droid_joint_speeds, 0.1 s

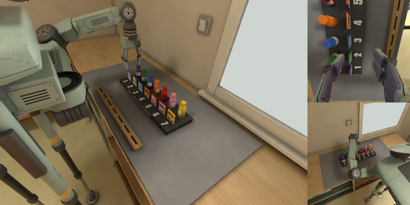R joints -91 110 67 109 63 104 65, 576 216 229, 0 0 -100, -100 0 0, 64. Torso joints 619. Base. Camera 244 -501 606, 43 64 -64, 84 -54 2

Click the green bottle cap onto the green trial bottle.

done
